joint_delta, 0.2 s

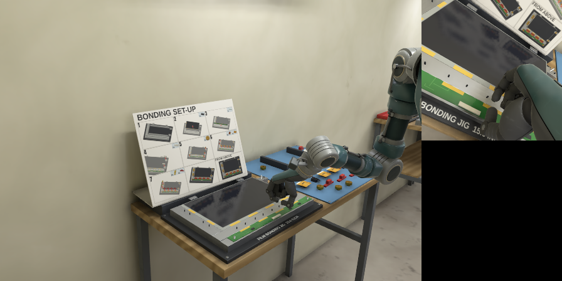R joints -1 13 -24 120 -22 -98 75, 429 -145 55, 8 10 -99, 62 -79 -3, 2, tips 17 34 103, 19 59 103, 6 43 72, -10 40 63, -21 39 58. Torso joints 784. Base. Camera 693 796 565, -5 -95 -30, -100 5 1

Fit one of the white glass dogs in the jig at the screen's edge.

R427544536585517494489510t499491503i498508505m500500502r500500502l500500502 B500500500
